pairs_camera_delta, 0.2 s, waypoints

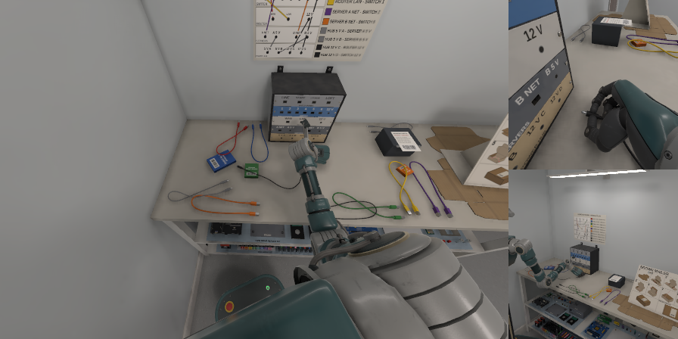R 275 -78 822, 2 1 100, 100 3 -2, 0, tips 18 36 106, 21 54 108, 7 45 63, -11 43 56, -22 42 51. Base. Camera 633, 0 -58 -82

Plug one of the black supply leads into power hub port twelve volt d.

position x=+0 y=+5 z=+8 rotation rx=-0.1 ry=-0.2 rz=-0.3 grip=+1 thumb thumb_x=+1 thumb_y=+10 thumb_z=-5 index index_x=+0 index_y=-10 index_z=-6 middle middle_x=+0 middle_y=+0 middle_z=+0 ring ring_x=+0 ring_y=+0 ring_z=+0 little little_x=+0 little_y=+0 little_z=+0 | base forward=+0 left=+0 turn_left=+0.0
